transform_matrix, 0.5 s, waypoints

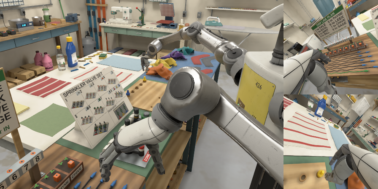R 472 -894 948, 0 1 -100, 43 -90 -1, 15, tips 15 29 134, 16 72 135, 7 47 80, -11 43 71. L 560 332 1179, 0 0 -100, -100 0 0, 104, tips 9 10 133, 25 -112 135, 7 -113 135, -11 -113 131. Base. Camera 560 716 1567, -4 -89 -46, -100 4 1
right matrix: 0.902 0.432 -0.004 0.472 0.432 -0.902 0.009 -0.894 0.000 -0.009 -1.000 0.948; gripper: 0.015; thumb: 0.015 0.029 0.134; index: 0.016 0.072 0.135; middle: 0.007 0.047 0.080; ring: -0.011 0.043 0.071
left matrix: 0.000 -1.000 -0.002 0.560 -1.000 0.000 0.002 0.332 -0.002 0.002 -1.000 1.179; gripper: 0.104; thumb: 0.009 0.010 0.133; index: 0.025 -0.112 0.135; middle: 0.007 -0.113 0.135; ring: -0.011 -0.113 0.131
base: 0.000 0.000 0.000

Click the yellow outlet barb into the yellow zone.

right matrix: 0.903 0.429 0.002 0.475 0.429 -0.903 0.003 -0.894 0.003 -0.002 -1.000 0.886; gripper: 0.014
left matrix: 0.000 -1.000 -0.001 0.560 -1.000 0.000 0.001 0.332 -0.001 0.001 -1.000 1.179
